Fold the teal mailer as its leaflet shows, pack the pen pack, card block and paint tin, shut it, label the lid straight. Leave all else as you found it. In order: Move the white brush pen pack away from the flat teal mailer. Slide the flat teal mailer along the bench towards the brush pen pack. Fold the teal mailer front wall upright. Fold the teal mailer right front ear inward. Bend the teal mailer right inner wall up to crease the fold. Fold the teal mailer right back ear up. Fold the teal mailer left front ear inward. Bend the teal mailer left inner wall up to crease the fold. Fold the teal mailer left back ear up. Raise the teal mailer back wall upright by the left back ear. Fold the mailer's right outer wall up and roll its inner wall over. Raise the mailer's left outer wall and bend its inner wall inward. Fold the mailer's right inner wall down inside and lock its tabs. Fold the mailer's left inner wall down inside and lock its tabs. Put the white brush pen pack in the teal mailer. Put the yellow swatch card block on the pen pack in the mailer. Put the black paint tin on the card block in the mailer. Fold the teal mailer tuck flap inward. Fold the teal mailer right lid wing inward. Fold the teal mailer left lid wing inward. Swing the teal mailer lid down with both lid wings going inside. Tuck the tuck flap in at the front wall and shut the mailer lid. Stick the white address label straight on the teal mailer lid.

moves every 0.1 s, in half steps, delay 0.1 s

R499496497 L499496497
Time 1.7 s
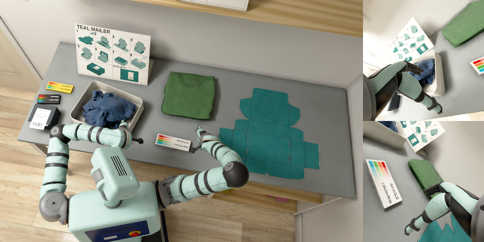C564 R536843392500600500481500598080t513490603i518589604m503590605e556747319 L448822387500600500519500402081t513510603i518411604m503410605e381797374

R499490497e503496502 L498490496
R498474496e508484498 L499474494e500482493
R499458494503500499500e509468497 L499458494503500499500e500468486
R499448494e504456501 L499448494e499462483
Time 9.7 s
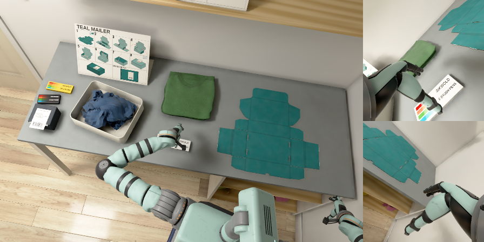C564 R678827305500600500538500592080t513490603i518589604m503590605e659732231 L509844395508600496473499404081t513510603i518411604m503410605e434800337

L471494508506490513500e498494499
L489496502
hold
hold
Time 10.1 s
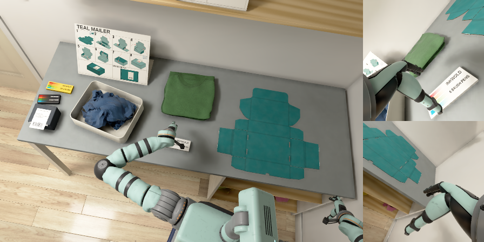C564 R678827305500600500538500592080t513490603i518589604m503590605e659732231 L503844397500600500479500402081t513510603i518411604m503410605e433798337

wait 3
L499496497
L498494496
hold
hold
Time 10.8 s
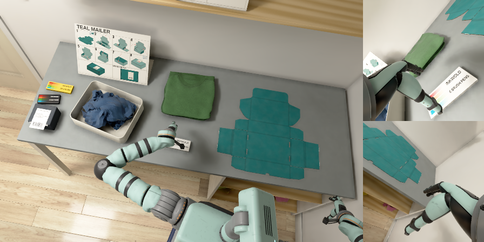C564 R678827305500600500538500592080t513490603i518589604m503590605e659732231 L503843396500600500479500402081t513510603i518411604m503410605e433797337

L501526498
L501554498
L499562497
L499558497
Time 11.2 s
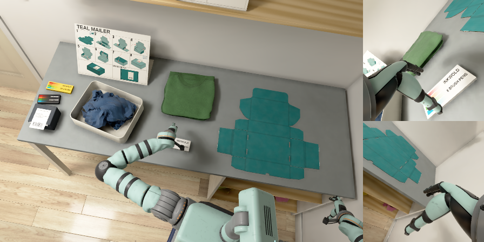C564 R678827305500600500538500592080t513490603i518589604m503590605e659732231 L503850396500600500479500402081t513510603i518411604m503410605e434802336

L499534497
hold
L499498497
hold
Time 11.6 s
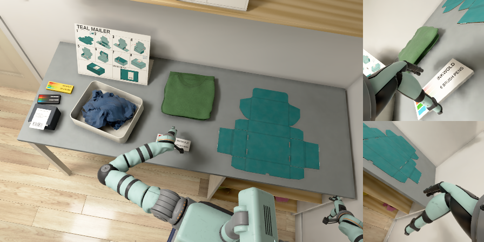C564 R678827305500600500538500592080t513490603i518589604m503590605e659732231 L503858396500600500479500402081t513510603i518411604m503410605e435808334

L499502497t500498501i500502501m500503500
L502530494t500495501i500505501m500505500
L502556489m500505500
L501548491t500494500i500506500m500505500
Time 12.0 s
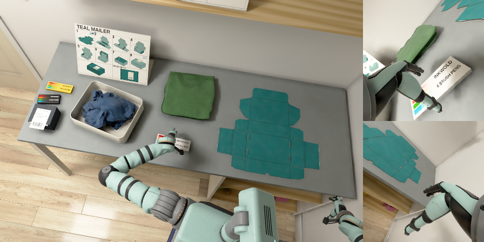C564 R678827305500600500538500592080t513490603i518589604m503590605e659732231 L504863395500600499479499402080t513507604i518415605m503414605e435810333

L501528496t500494500i500505500m500505500
L499510497t500494500i500503500m500505500
L499500497t500494500i500498500m500505500
Lt500494500m500505500
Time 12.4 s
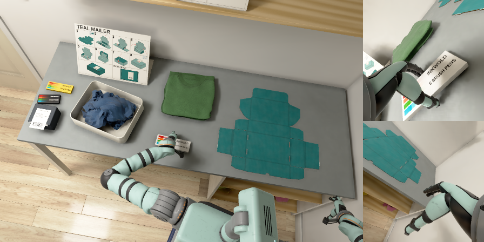C564 R678827305500600500538500592080t513490603i518589604m503590605e659732231 L504869395500600500479500402068t513500604i518420605m504420605e437816331

Lt500494500m500505500
Lt500494500m500505500
Lt500499500i500501500m500501500
Lt500491500i500506501m500503500
Lt500483499i500511501m500505499
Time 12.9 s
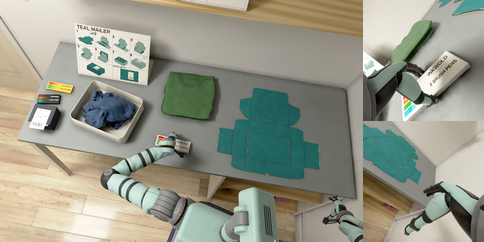C564 R678827305500600500538500592080t513490603i518589604m503590605e659732231 L504869395500600500479500402063t513495604i518418605m504423605e437816331

Lt501478498i500514501m500508499
Lm500510499
L498494499t501480497i499512500m500512499
L498472499
L492452495
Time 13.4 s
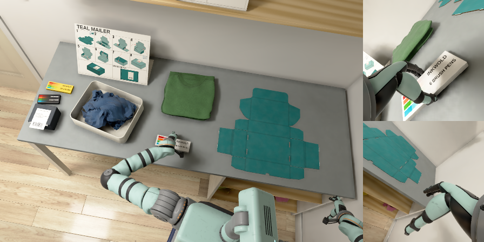C564 R678827305500600500538500592080t513490603i518589604m503590605e659732231 L504869395500600500479500402056t513492605i518423606m503423605e436815331

L466456478500498500500
L445476467
L447506468
L460532474
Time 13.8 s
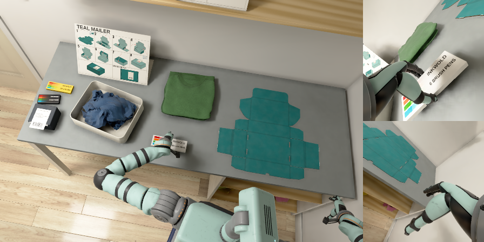C564 R678827305500600500538500592080t513490603i518589604m503590605e659732231 L497861391500600500480500402056t513492604i517423606m503424605e430805327

L478536486
L493528496
L500512500
Lt499479497i500511500
